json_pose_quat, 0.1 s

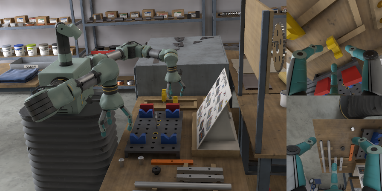R 328 -360 261, 0 0 -100, 50 87 0, 104, tips 0 -60 146, 52 30 147, -52 30 147. L 514 417 100, 5 0 -100, 100 -1 5, 66, tips 0 41 146, 36 -21 146, -35 -21 146. Base. Camera 659 -1591 867, -15 92 -35, 99 14 -7
{"right": {"position": [0.328, -0.360, 0.261], "rotation": [0.001, -0.257, -0.966, -0.001], "gripper": 0.104, "thumb": [0.000, -0.060, 0.146], "index": [0.052, 0.030, 0.147], "middle": [-0.052, 0.030, 0.147]}, "left": {"position": [0.514, 0.417, 0.100], "rotation": [0.015, 0.711, 0.703, 0.019], "gripper": 0.066, "thumb": [0.000, 0.041, 0.146], "index": [0.036, -0.021, 0.146], "middle": [-0.035, -0.021, 0.146]}, "base": [0.000, 0.000, 0.000]}

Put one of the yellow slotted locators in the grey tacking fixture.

{"left": {"position": [0.514, 0.416, 0.097], "rotation": [0.015, 0.710, 0.704, 0.019], "gripper": 0.064, "thumb": [0.000, 0.039, 0.146], "index": [0.034, -0.020, 0.146], "middle": [-0.033, -0.019, 0.146]}}
